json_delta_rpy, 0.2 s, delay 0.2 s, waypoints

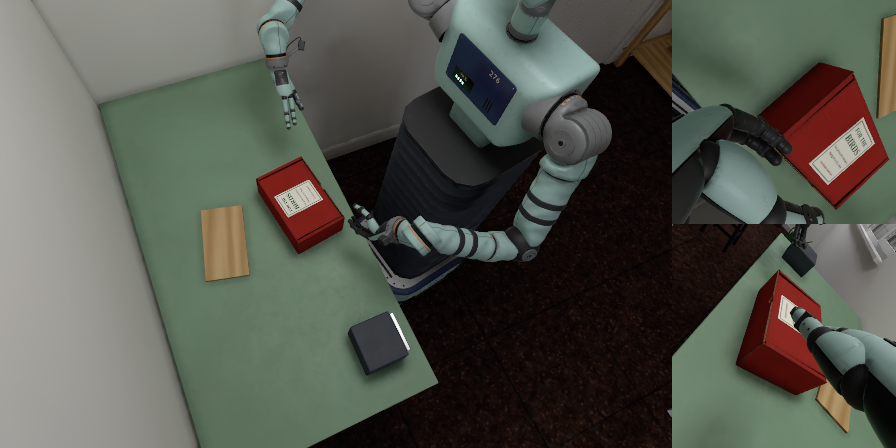R 385 -354 166, 1 2 -100, 35 94 2, 23, tips 47 87 62, 22 119 83, 4 127 89. L 418 45 182, 22 -97 -5, -14 -8 99, 49, tips 12 -8 104, 18 -70 105, 3 -70 105. Base. Camera 797 409 1225, -28 -32 -91, -83 55 7

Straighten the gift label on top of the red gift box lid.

{"right": {"position": {"x": 1.0, "y": -1.8, "z": 0.1}, "rotation": {"roll": -0.1, "pitch": 0.2, "yaw": 0.1}, "grip": 0.28, "thumb": {"thumb_x": 0.1, "thumb_y": 0.1, "thumb_z": 0.1}, "index": {"index_x": 0.1, "index_y": 2.5, "index_z": -2.5}, "middle": {"middle_x": 0.1, "middle_y": 2.8, "middle_z": -4.1}}, "left": {"position": {"x": -0.2, "y": 0.1, "z": 0.0}, "grip": 0.62, "thumb": {"thumb_x": 0.1, "thumb_y": -0.2, "thumb_z": 0.0}, "index": {"index_x": 0.0, "index_y": -0.2, "index_z": 0.0}, "middle": {"middle_x": 0.0, "middle_y": -0.2, "middle_z": 0.0}}, "base": {"forward": -0.2, "left": 0.2, "turn_left": 0.0}}
